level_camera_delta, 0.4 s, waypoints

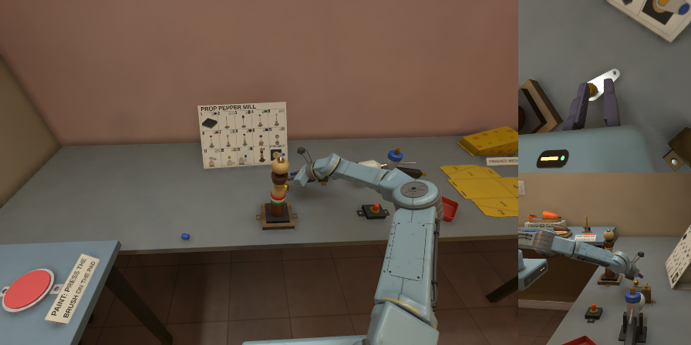R 143 672 755, -69 59 43, 52 -1 86, 22. Camera 739, 0 66 75, 100 0 0

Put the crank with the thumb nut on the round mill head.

R500498526500477500500
